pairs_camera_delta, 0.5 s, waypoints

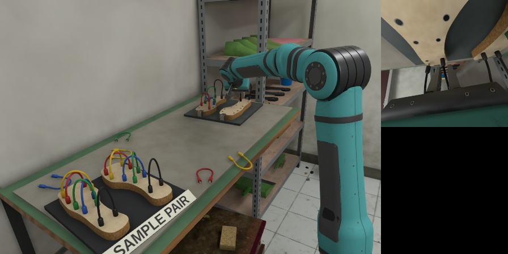R 246 -158 1380, 32 38 87, -92 -9 38, 16. Camera 490, -6 -92 -39

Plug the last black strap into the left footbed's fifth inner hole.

position x=+1 y=+4 z=+2 rotation rx=-0.5 ry=-0.1 rz=+0.3 grip=-16
